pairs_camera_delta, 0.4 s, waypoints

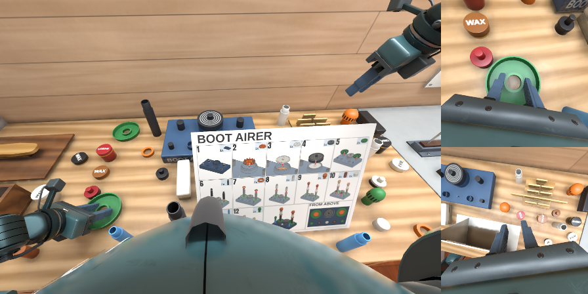R 328 -141 415, -16 38 91, 89 -34 30, 28. L -354 185 515, 18 12 98, 95 25 -21, 39. Base. Head -3 49. Camera 530, 0 -65 -76

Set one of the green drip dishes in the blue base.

R: position x=+0 y=+0 z=+0 rotation rx=-0.1 ry=-0.1 rz=+0.1 | L: position x=+5 y=-19 z=-15 rotation rx=+0.0 ry=-0.1 rz=+0.0 grip=-5 | base forward=+0 left=+0 turn_left=+0.0 | head pan=-0.1 tilt=+0.0
